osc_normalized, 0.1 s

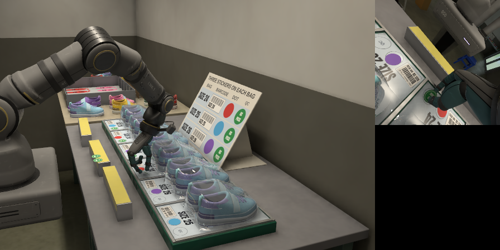R 426 144 22, 21 1 -98, -98 -4 -21, 2, tips 13 29 104, 13 51 105, 6 37 62. Base. Camera 168 -901 505, 34 89 -30, 93 -36 1

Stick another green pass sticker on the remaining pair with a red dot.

[-0.006, 0.004, -0.006, -0.002, 0.089, 0.001, 0.96, 0.000, 0.000, 0.000, 0.000, 0.000, 0.000, 0.000, 0.000, 0.000, 0.000, 0.000, 0.000]
